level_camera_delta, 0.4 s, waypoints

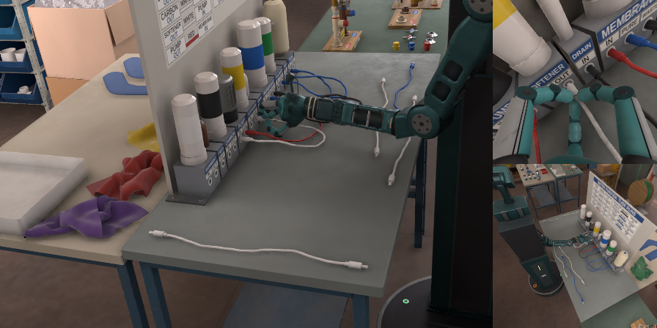R -39 807 1644, -73 44 52, 61 76 22, 8, tips 0 -12 136, 11 7 137, -11 6 137. Base. Camera 850, -6 50 86, 99 12 0

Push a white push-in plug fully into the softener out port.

R500500500500500500492t500510494i485491489m515492488 B500500500
